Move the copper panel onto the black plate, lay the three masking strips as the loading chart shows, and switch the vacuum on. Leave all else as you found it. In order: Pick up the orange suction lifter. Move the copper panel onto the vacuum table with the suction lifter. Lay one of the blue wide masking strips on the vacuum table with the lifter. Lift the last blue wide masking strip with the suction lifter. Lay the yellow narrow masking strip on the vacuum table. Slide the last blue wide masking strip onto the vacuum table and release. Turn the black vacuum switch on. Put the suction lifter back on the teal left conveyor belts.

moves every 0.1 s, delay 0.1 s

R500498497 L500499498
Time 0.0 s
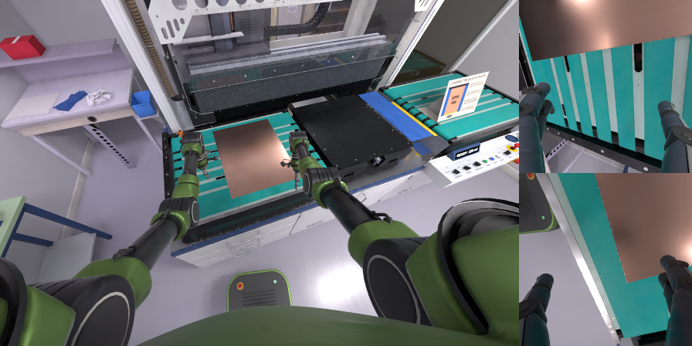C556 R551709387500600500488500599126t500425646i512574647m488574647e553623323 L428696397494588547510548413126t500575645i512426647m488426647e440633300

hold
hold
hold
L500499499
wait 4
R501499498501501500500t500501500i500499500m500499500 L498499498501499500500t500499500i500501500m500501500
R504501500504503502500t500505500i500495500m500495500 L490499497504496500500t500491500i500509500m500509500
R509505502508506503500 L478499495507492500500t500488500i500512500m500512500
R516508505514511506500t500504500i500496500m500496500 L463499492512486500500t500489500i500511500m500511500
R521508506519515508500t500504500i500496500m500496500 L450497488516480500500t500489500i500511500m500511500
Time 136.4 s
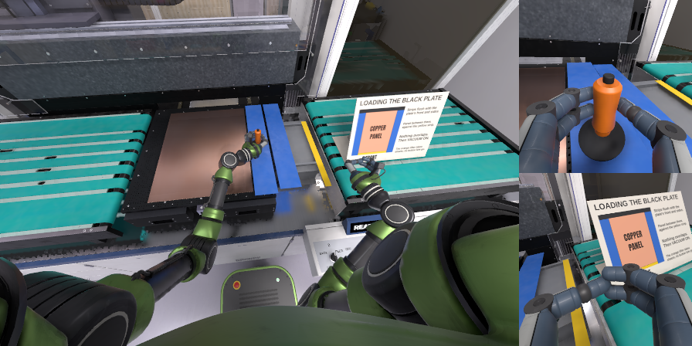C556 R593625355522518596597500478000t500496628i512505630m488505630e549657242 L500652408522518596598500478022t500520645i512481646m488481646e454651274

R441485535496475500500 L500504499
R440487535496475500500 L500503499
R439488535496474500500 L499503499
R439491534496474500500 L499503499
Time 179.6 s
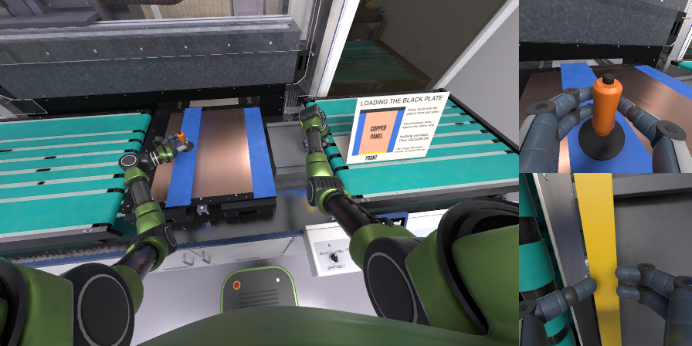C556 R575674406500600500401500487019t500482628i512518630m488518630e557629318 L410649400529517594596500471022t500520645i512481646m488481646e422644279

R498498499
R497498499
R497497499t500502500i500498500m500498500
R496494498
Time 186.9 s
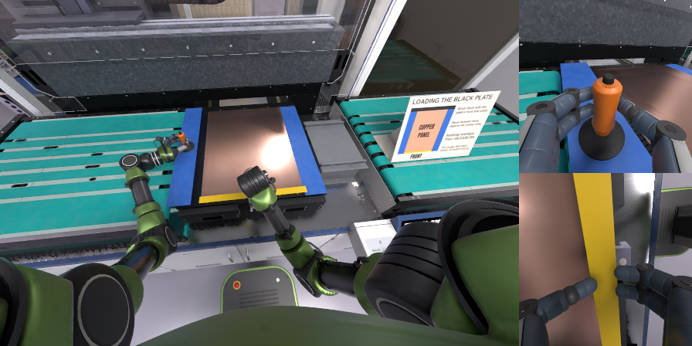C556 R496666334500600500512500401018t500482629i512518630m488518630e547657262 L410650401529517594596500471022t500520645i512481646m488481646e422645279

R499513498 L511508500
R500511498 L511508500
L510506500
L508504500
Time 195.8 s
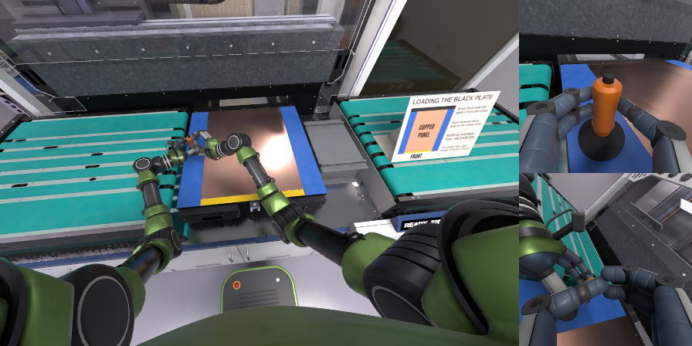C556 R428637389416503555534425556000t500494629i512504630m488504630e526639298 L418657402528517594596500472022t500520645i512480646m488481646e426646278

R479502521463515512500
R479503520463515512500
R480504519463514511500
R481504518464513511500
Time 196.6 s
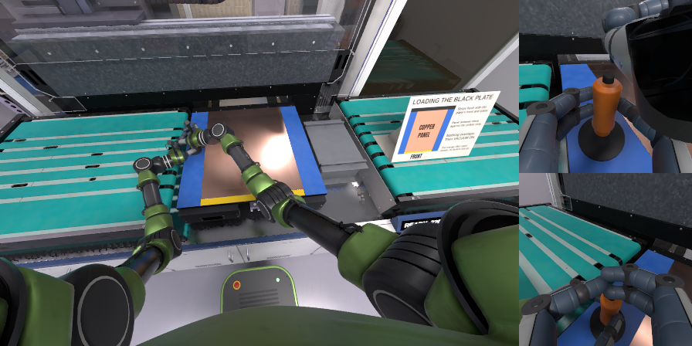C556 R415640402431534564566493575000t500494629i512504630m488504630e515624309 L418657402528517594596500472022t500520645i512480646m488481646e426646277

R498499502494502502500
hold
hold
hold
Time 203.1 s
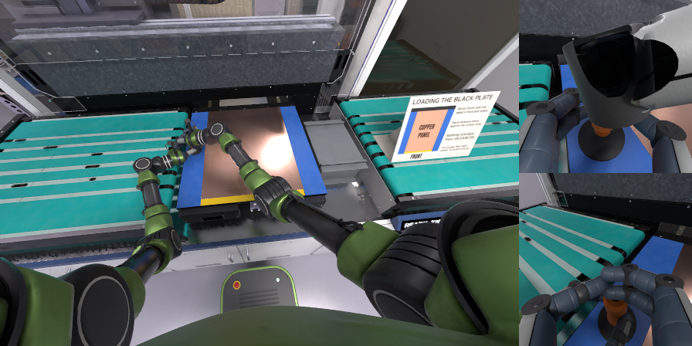C556 R414645403432538563568500573000t500494629i512504630m488503630e515622310 L418657402528517594596500472022t500520645i512480646m488481646e426646278

hold
L502497499
R501502498 L502495499
R501499498 L502491499
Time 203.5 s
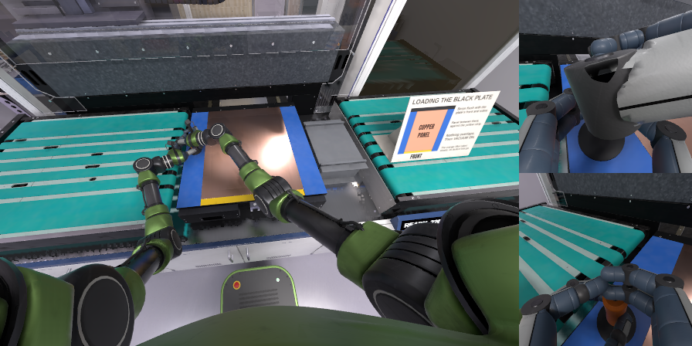C556 R414645403432537563568499573000t500494629i512504630m488503629e515622310 L418657402528518594596500472022t500520645i512480646m488481646e426646278

R502494498 L501488499
R502485498 L501484499
R502478498 L501482499
R503471497 L501483499
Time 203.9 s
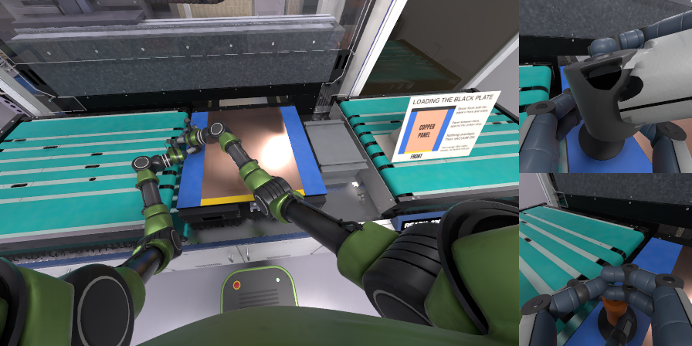C556 R414641403432537563568500573000t500494629i512504630m488503629e515623310 L418653402528517594596500471022t500520645i512481646m488481646e426646277

R505466495 L501486499
R508459492 L501490499
R512455488 L501494499
R517459484 L501496499
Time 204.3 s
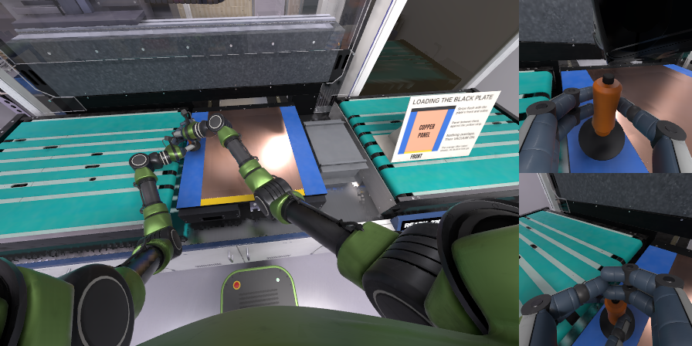C556 R416629401432537563568500573000t500494629i512504630m488503630e516624309 L418650402528517594596500471022t500520645i512481646m488481646e426646277

R520466482
R518474483
R515482486
R510488491
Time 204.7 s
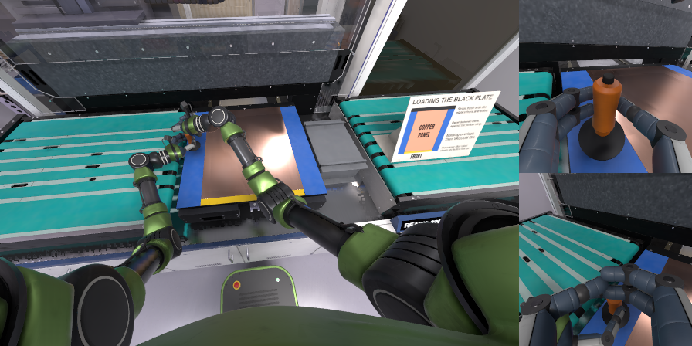C556 R422620396432537563568500573000t500494629i512504630m488503630e518628307 L418649402528517594596500471022t500520645i512481646m488481646e426646278

hold
hold
hold
hold
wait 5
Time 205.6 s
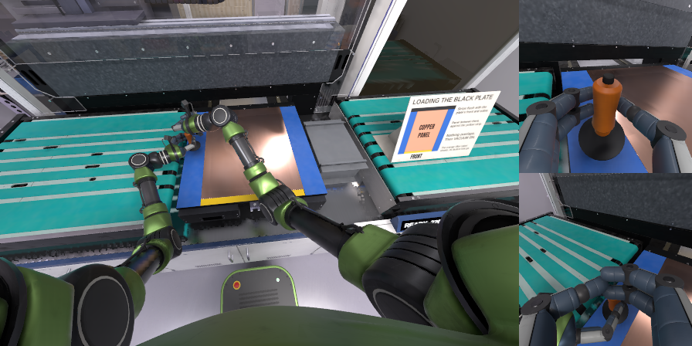C556 R423618395432537563568500573000t500494629i512504630m488503630e519629306 L418649402528517594596500472022t500520645i512481646m488481646e426646278

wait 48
R510499500505500498500 L497491496499498500500
R521499502510501496500t500497500i500504500m500504500 L491485492498495501500
R536499505517502493500t500487501i500514501m500514501 L478484485496490501500
R548498507524503490500t500484501i500520501m500518501 L467489479494486502500
R559498507530504487500t500482500i500519500m500519500 L458494473493482502500
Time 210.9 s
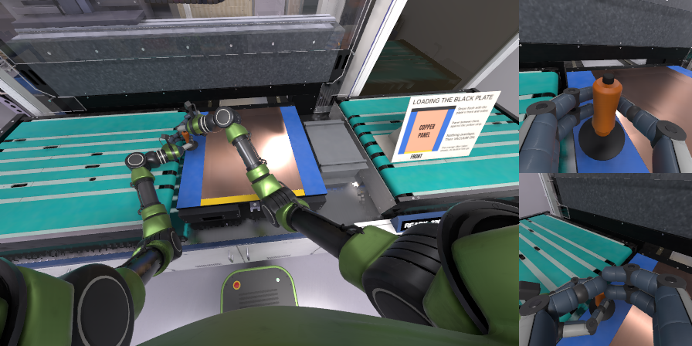C556 R430618397435532568568487572006t500488629i512510631m488510631e523633304 L413646399521520596598500478022t500520645i512481646m488481646e427648274

R568499507533504483500t500488500 L452496470492479502500
R573500505535503480500 L449497468492478501500
R576500503535502478500m500503500 L448496467493477501500
R578501500534502476500 L447497466493477501500
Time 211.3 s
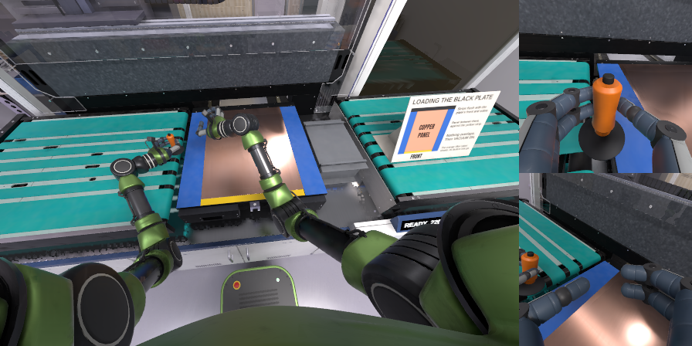C556 R452618400442516580565450557035t500473629i512526630m488525630e533642297 L397645390499529596600501501022t500520645i512481646m488481646e427651266

R578502497532501474500 L447497466494476502500
R579504494530500472500 L447497465494476502500
R579505491528500470500 L447498465495476501500
R580508488526499468500 L446497464496476501500
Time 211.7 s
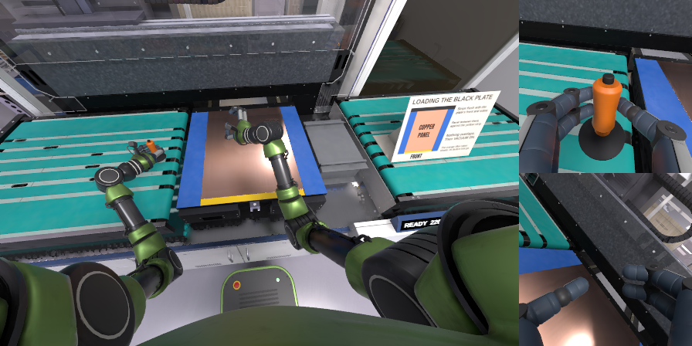C556 R477618399444502583545416532036t500473629i512526630m488526630e544649289 L378645379474536589596503527022t500520645i512481646m488481646e428653260

R580510485524499466500 L446498464496476501500
R581512482521498464500 L445498463497476502500
R581513480519497463500 L445498463497476502500
R581515477515496462500 L445498462498476502500
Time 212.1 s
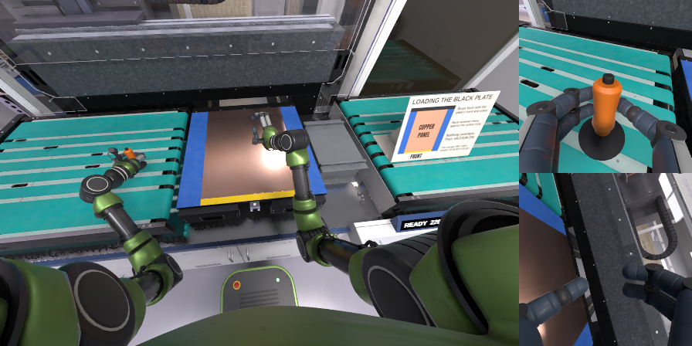C556 R503622395443501582508401507036t500473629i512526630m488526630e552653279 L359645367451539578586506551022t500520645i512481646m488481646e428654257

R581517475512496462500 L446498462499476502500
R580519473509496462500 L446498461500476502500
R579520471506496462500 L446498461500476502500
R577521469503496463500 L446498461501477503500
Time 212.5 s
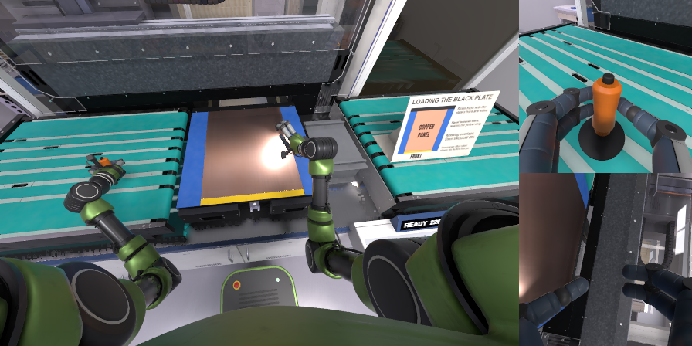C556 R530628387442514580466406492036t500473629i512526630m488526630e557656271 L341645354431539561569508572022t500520645i512481646m488481646e427654255

R576522467500495463500 L446498461501477503500
R575522465497495464500 L446499461502477504500
R574522463494495465500 L446499461502478504500
R572522461492496467500 L446499460503478504500
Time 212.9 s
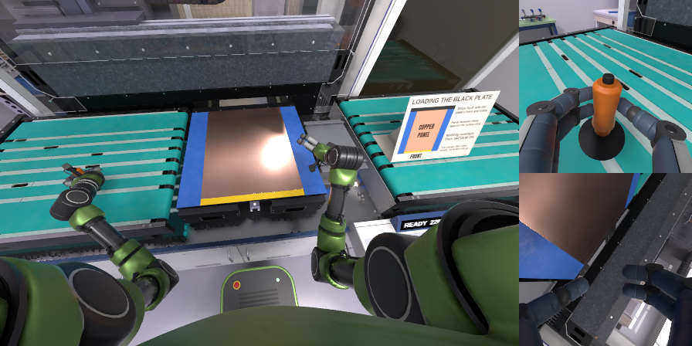C556 R555636376448537577431428488036t500473629i512526630m488526630e560657265 L322644341417536542548509587022t500520645i512481646m488481646e425654254

R571522459489496468500 L447499460503478505500
R569522457487496469500 L447499459504479505500
R569521455485496471500 L447500459504479506500
R567521453483496472500 L447499459505480507500
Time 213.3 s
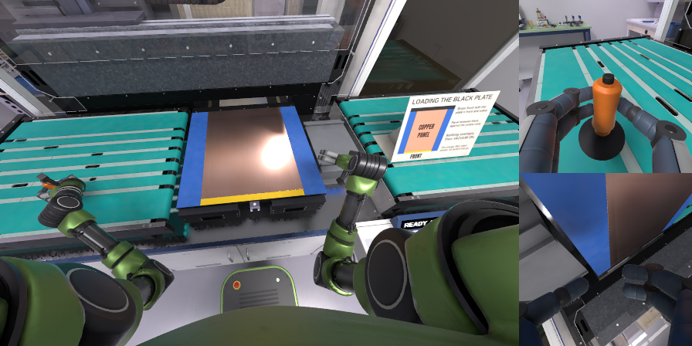C556 R581644361464565567409459491036t500473629i512526630m488526630e561657261 L302644326406529519522507597022t500520645i512481646m488481646e420653254

R566520451482497474500 L447499459505480507500
R564519449480497475500 L450500461505482507500
R563518447478497476500 L454499463504484507500
R561517445476497478500 L463500470503487506500
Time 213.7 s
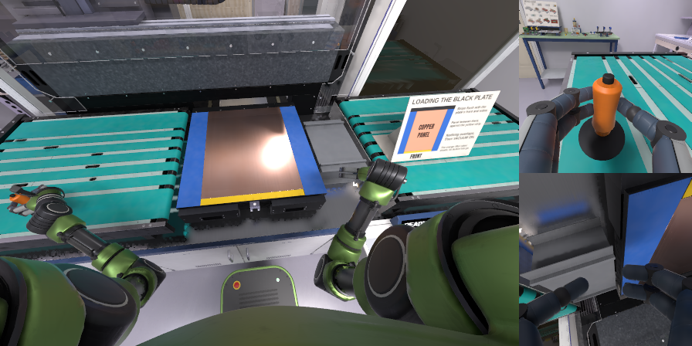C556 R600650347481583553402482493036t500473629i512526630m488526630e562658259 L287644314403522502503503600022t500520645i512481646m488481646e414650255

R559516443474498480500 L473499477503490505500
R558515440473498482500 L484499487502494503500
R556514438471498484500 L493499493
R553513436470499486500
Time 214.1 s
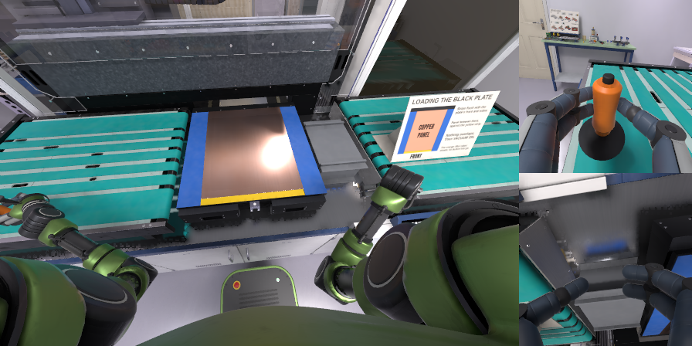C556 R620656328500596527400502492036t500473629i512526630m488526630e563658258 L278644307402517492492500600022t500520645i512481646m488481646e410649256

R551512434469499487500
R549512433468500489500
R549514434468500492500
R552523442473501494500
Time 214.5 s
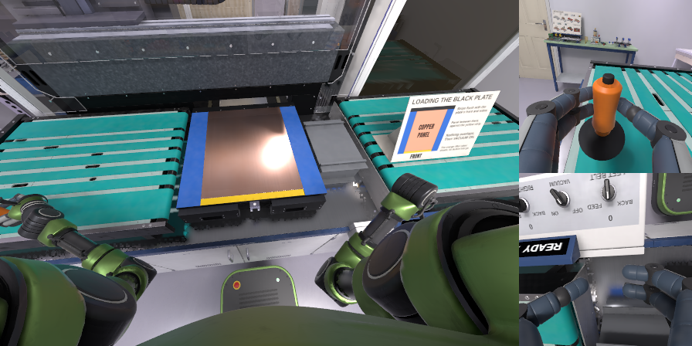C556 R636660305514599493402513488036t500473629i512526630m488526630e563658257 L277645306402517492492500600022t500520645i512481646m488481646e410649256

R555532452480500496500
R553539466 L501498499
R548540477
R538535486498500499500
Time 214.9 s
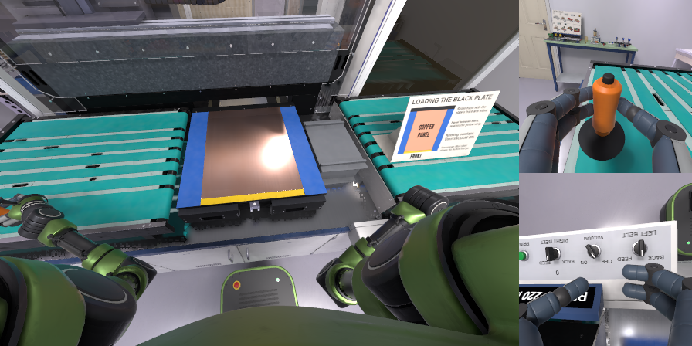C556 R653670290517594472402514486036t500473629i512526630m488526630e565658256 L277645306402517492492500600022t500520645i512481646m488481646e410649256

R529527491
R518517495
hold
hold
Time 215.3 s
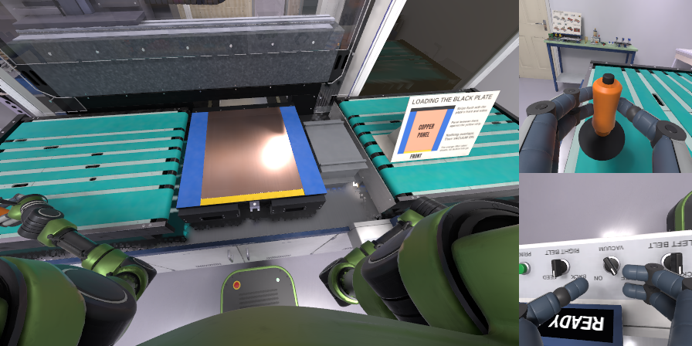C556 R662678287518594470402514486036t500473629i512526630m488526630e567657257 L277644306402517492492500600022t500520645i512481646m488481646e410649256

hold
hold
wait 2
R501501500
R500502500
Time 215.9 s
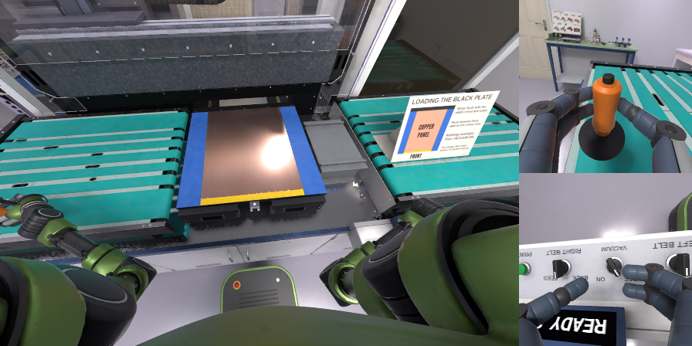C556 R662679287518594471402514486036t500473629i512526630m488526630e567657257 L277644306402517492492500600022t500520645i512481646m488481646e410649256

hold
hold
hold
R500509497
R499517495
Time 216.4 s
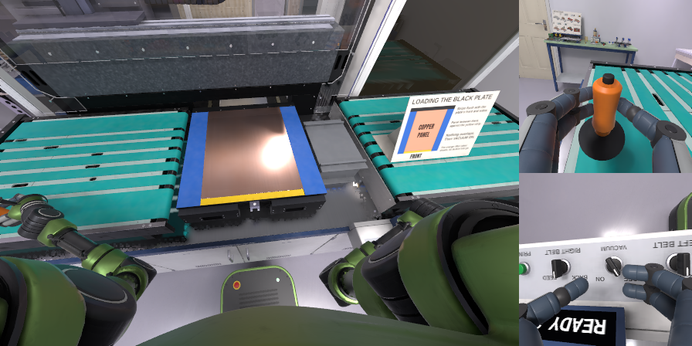C556 R662679287518594471402514486036t500473629i512526630m488526630e566657257 L277644306402517492492500600022t500520645i512481646m488481646e410649256

R498526494
R497528494501500500500
R498527495
R499523496
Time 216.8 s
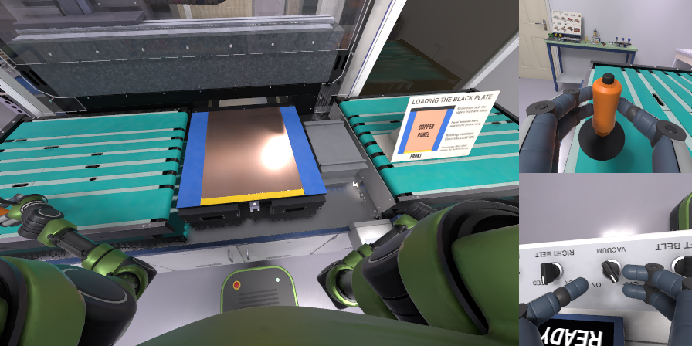C556 R661687286518594471402514486036t500473629i512526630m488526630e563658254 L277644306402517492492500600022t500520645i512481646m488481646e410649256

R500519498
R500516499
R500511499
hold
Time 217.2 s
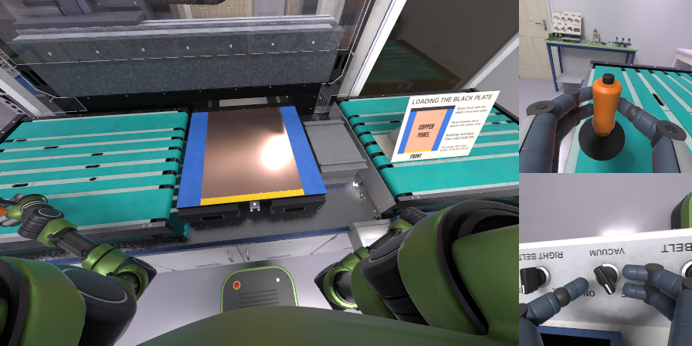C556 R661693285518594471402514486036t500473629i512526630m488526630e562658254 L277644306402517492492500600022t500520645i512481646m488481646e410649256

hold
hold
hold
Rt500505500i500495500m500495500
hold
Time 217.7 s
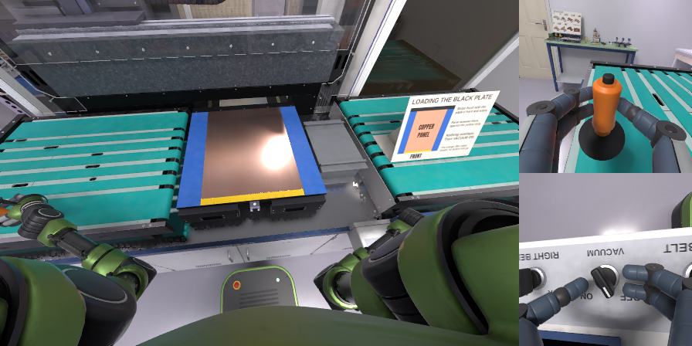C556 R661694285518594471402514486035t500473629i512526630m488525630e562658254 L277644306402517492492500600022t500520645i512481646m488481646e410649256

Rt500505500m500495500
Rt500505500i500495500m500495500
Rt500505500i500495500m500495500
Rt500505500m500495500
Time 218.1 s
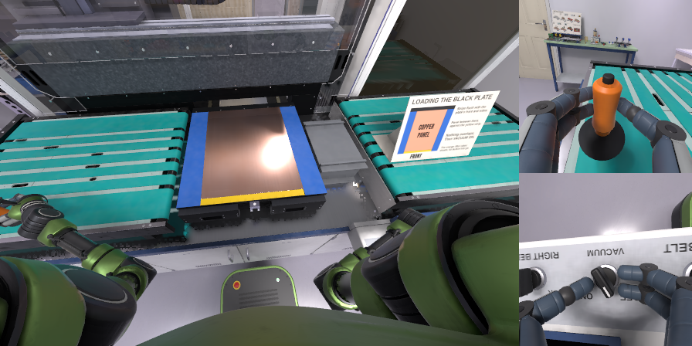C556 R661694285518594471402514486022t500480629i512519630m488519630e562658254 L277644306402517492492500600022t500520645i512481646m488481646e410649256

Rt500505500i500495500m500495500
Rt500505500i500495500m500501500
Rt500505500m500501500
Rt500499500i500495501
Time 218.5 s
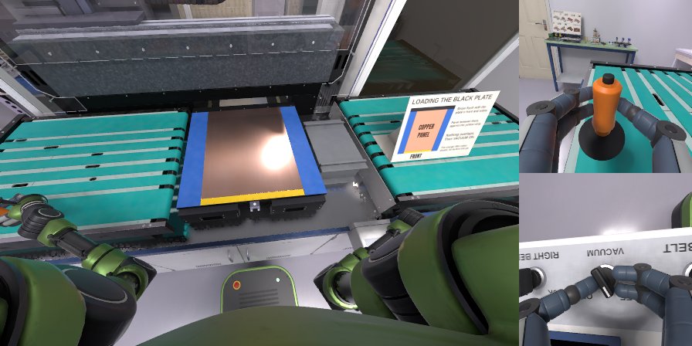C556 R661694285518594471402515486015t500485630i512514630m488518631e562658254 L277644306402517492492500600022t500520645i512481646m488481646e410649256

Ri500495500
Ri500495500
Ri500495500
Ri500495500
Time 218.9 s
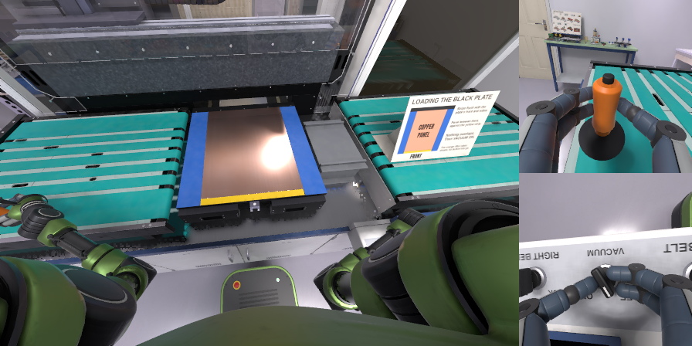C556 R661694285518594471402514486014t500483630i512509631m488518631e562658254 L277644306402517492492500600022t500520645i512481646m488481646e410649256

Rt500501500i500498500
Rt500504498i500499499m500497499
Rt500507496i500497497m500494497
Rt500509495i500495497m500493497
R501500500500502500500t500506497i500497498
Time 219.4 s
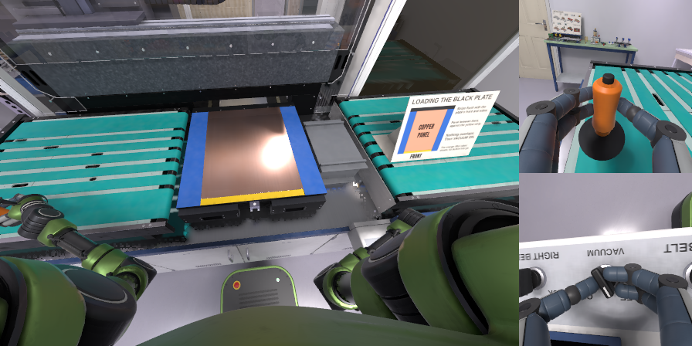C556 R661694285518594471402514486009t500485628i512506630m488517630e562658254 L277644306402517492492500600022t500520645i512481646m488481646e410649256

R501499500500505500500t500506497i500496498
R501499500500509500500t500507497m500494498
R501499500500514500500i500495497
R501500500500519500500
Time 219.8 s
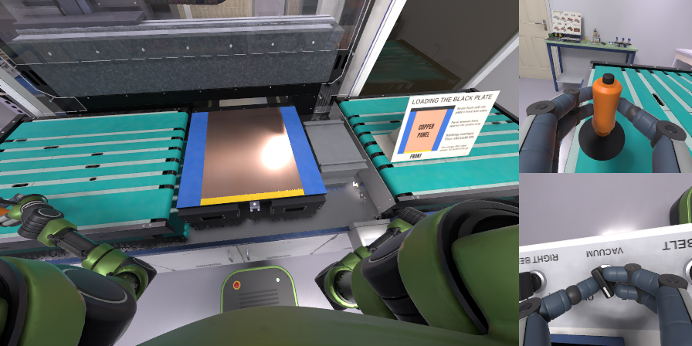C556 R661694285515594470401514494009t500486629i512506630m488517630e564658255 L277644306402517492492500600022t500520645i512481646m488481646e410649256

R500499500500522499500t500507496
R500499500500524499500
R500499499500524500500t500506497m500495498
R500499499500525500500t500505498i500496498
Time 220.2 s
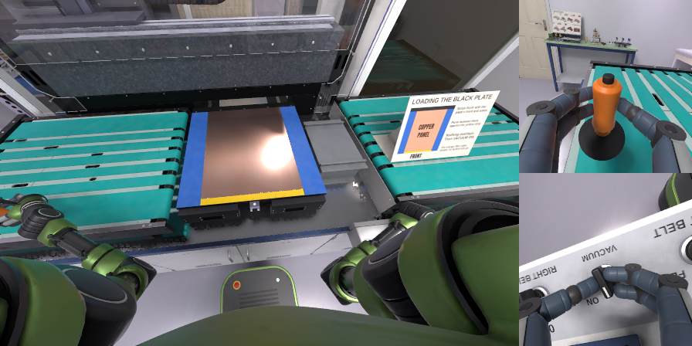C556 R661694285508594467403515519008t500486629i512506630m488516630e569657259 L277644306402517492492500600022t500520645i512481646m488481646e410649256

R500499499500525500500m500496498
R500500499500524500500t500505497
R500500499500523500500m500497499
R500500499500521500500
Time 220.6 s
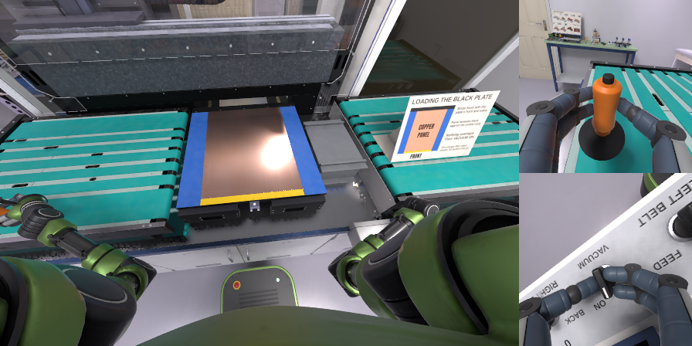C556 R661694285498594466412514545008t500485629i512506630m488515630e576655263 L277644306402517492492500600022t500520645i512481646m488481646e410649256

R500500499500519500500m500498499
R500500499500515500500
R500500500500511500500
R500500500500507500500
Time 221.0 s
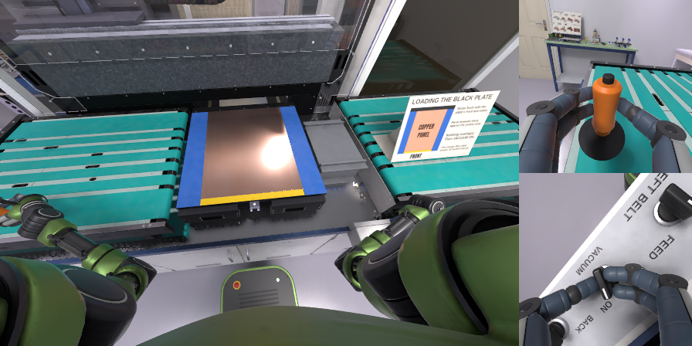C556 R661694285492594467422514561008t500485629i512507630m488514629e580654266 L277644306402517492492500600022t500520645i512481646m488481646e410649256

hold
Rt500506497i500495497
Rt500507496i500494496m500498499
Rm500497499
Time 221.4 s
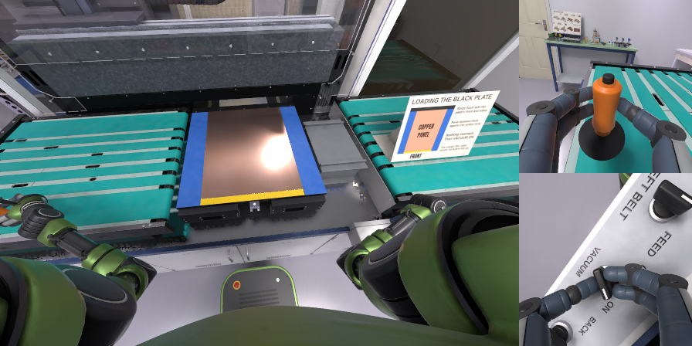C556 R661694285490594468424514564007t500486629i512507630m488514629e581653267 L277644306402517492492500600022t500520645i512481646m488481646e410649256

R500500499500500500500t500508495i500493496
Rt500506497i500495497m500498499
Rt500502499i500498499m500499500
Rt500499500i500501500m500501500
Rt500498500i500502500m500503500
Rt500497500i500504500m500504500
Rt500496500i500505500m500505500
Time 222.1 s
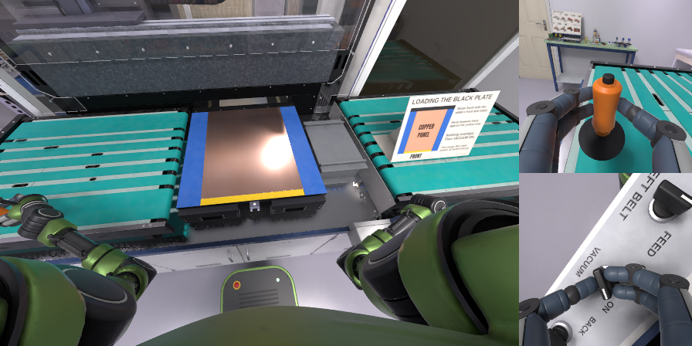C556 R661694285491594467424514563012t500483629i512508630m488516629e581653267 L277644306402517492492500600022t500520645i512481646m488481646e410649256

Rt500490500i500514500m500508500
Rt500493500i500513501m500505501
Rt500496500
Rm500501501
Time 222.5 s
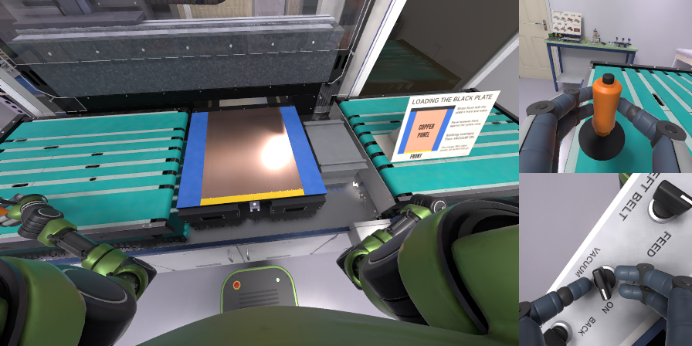C556 R661694285491594467424514563029t500475629i512521631m488522630e581654267 L277644306402517492492500600022t500520645i512481646m488481646e410649256

R500498500
R500494500
R500488499
R500481499
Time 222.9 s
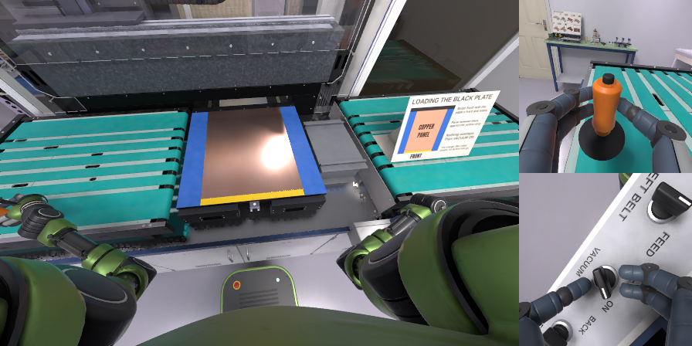C556 R661693285491594467424514563030t500476629i512522631m488522631e581653267 L277644306402517492492500600022t500520645i512481646m488481646e410649256

R501477499
R500474499
R500474500500499500500
R498471501500496500500
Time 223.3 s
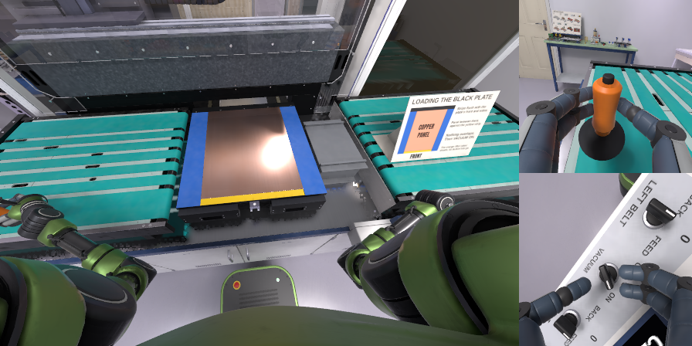C556 R661685285491594468424514563030t500476629i512522631m488522631e582653267 L277644306402517492492500600022t500520645i512481646m488481646e410649256

R496467503500493500500
R493460505500488500500
R491453506500485500500
R489451506500483501500
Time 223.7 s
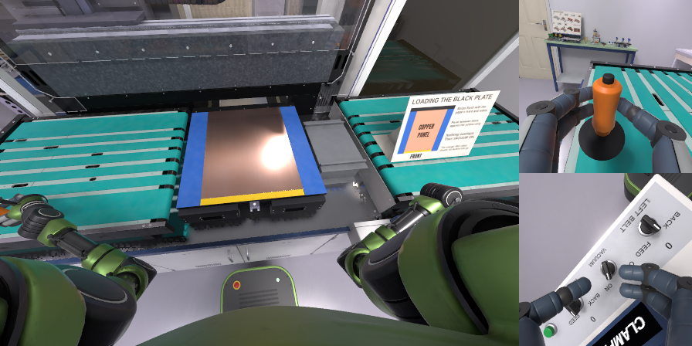C556 R658670287496594467416515552030t500476629i512522631m488522631e581653268 L277644306402517492492500600022t500520645i512481646m488481646e410649256

R489454506500483501500
R491462505499486500500
R494471504499489500500
R497482502
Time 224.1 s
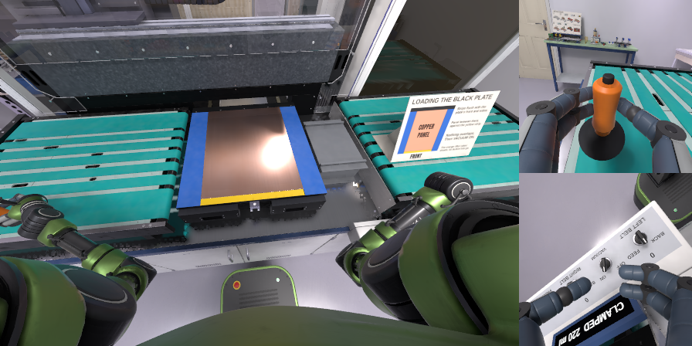C556 R656659289501594466409515539030t500476629i512522631m488522631e581653269 L277644306402517492492500600022t500520645i512481646m488481646e410649256

R499491501
hold
hold
hold
